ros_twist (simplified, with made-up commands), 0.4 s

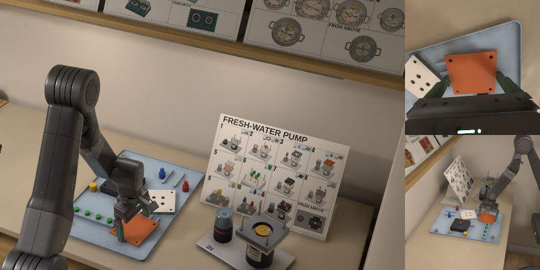R 488 -82 24, 11 1 -99, -94 33 -10, 110. Base. Camera -711 -540 1219, 81 17 -56, 23 -97 4

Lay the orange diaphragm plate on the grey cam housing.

twist: {linear: {x: -0.003, y: 0.001, z: -0.002}, angular: {x: 0.00, y: 0.00, z: 0.00}}
gripper: {position: 0.100}
cmd_vel: {linear: {x: 0.000, y: 0.000}, angular: {z: 0.000}}
